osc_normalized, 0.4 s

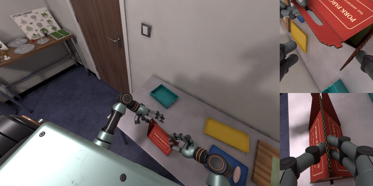R 351 -65 926, 34 70 -63, 88 -48 -5, 0, tips 0 -7 145, 12 7 146, -12 9 146. L 413 50 938, 7 -78 -63, -5 62 -78, 90, tips 0 55 146, 12 -53 147, -12 -52 147. Base. Camera 120 29 1571, 56 23 -79, 38 -92 0

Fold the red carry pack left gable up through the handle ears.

[0.000, 0.000, 0.000, 0.000, 0.000, 0.000, 1.00, 0.000, 0.000, 0.000, 0.000, 0.000, 0.000, 0.000, 0.000, 0.000, -0.005, -0.023, -0.005, -0.031, 0.002, 0.028, -0.42, 0.000, 0.000, 0.000, 0.000, 0.000, 0.000, 0.000, 0.000, 0.000, 0.000, 0.000, 0.000]
